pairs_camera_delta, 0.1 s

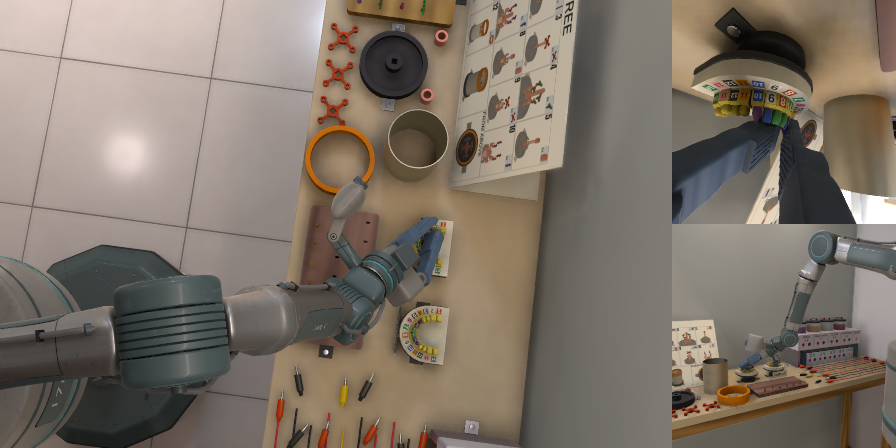R 154 6 1242, 60 -48 64, -60 -80 -5, 6. Base. Camera 1301, 1 -13 -99

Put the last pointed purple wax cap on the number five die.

position x=-1 y=+0 z=+2 rotation rx=-0.1 ry=-0.1 rz=+0.0 grip=+5 | base forward=+0 left=+0 turn_left=+0.0
